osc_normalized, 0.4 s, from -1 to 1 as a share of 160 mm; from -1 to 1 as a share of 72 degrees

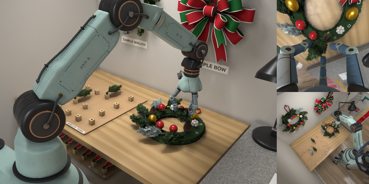R 522 -208 147, -4 -1 -100, 41 -91 0, 52, tips 0 -43 147, 25 15 145, -25 16 145. Base. Camera -393 -608 690, 74 52 -43, 59 -81 3

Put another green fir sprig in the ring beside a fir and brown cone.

[0.000, 0.000, 0.000, 0.000, 0.000, 0.000, 0.49, 0.000, 0.000, 0.000, 0.000, 0.000, 0.000, 0.000, 0.000, 0.000, -0.017, -0.257, 0.001]
